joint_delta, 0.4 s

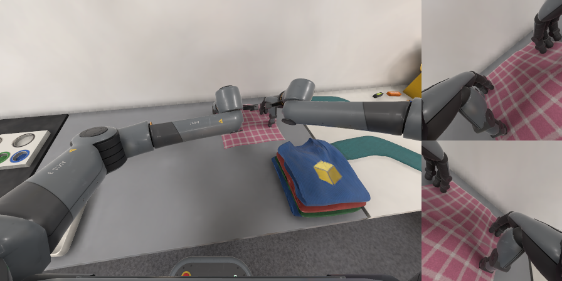R joints 77 69 -97 99 55 -36 61, 673 -242 797, 1 -1 -100, 99 14 1, 62, tips 16 8 124, 27 86 125, 6 87 125, -16 86 121. L joints 65 22 -71 82 30 -79 84, 647 -56 796, 2 0 -100, -99 -13 -2, 80, tips 17 2 123, 28 -95 125, 6 -96 124, -17 -95 121. Torso joints 542. Base. Head 0 50. Camera 126 0 1292, 64 0 -77, 0 -100 0

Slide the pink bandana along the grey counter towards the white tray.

R495480510512473476535501t500501500i500500500m500501500r500501500 L476543509544494501493499t500500500i500500500m500500501r500500500 B500500500 E500500
